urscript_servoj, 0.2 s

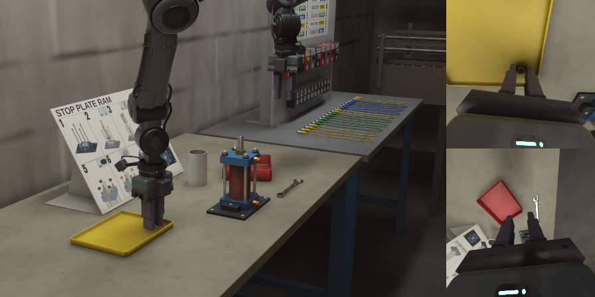R joints 52 67 -86 121 -69 -28 48, 304 -312 255, 0 0 -100, -100 1 0, 30. L joints 56 21 -125 56 -35 -5 -56, 423 235 19, 0 0 -100, -16 -99 0, 21. Torso joints 713. Base. Camera -311 1336 564, 43 -86 -26, -89 -45 1
servoj([0.9102, 1.1699, -1.5074, 2.1041, -1.1971, -0.4830, 0.8403]) # right
rq_move(174) # right
servoj([0.9799, 0.3632, -2.1732, 0.9855, -0.6103, -0.0893, -0.9742]) # left
rq_move(197) # left
set_torso([0.713])
set_base([0.000, 0.000, 0.0000])

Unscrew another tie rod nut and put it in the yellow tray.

servoj([0.9101, 1.1689, -1.5074, 2.1034, -1.1967, -0.4833, 0.8405]) # right
servoj([0.9954, 0.3789, -2.1702, 1.0198, -0.6203, -0.1015, -0.9677]) # left
rq_move(181) # left
set_base([0.000, 0.000, -0.0002])
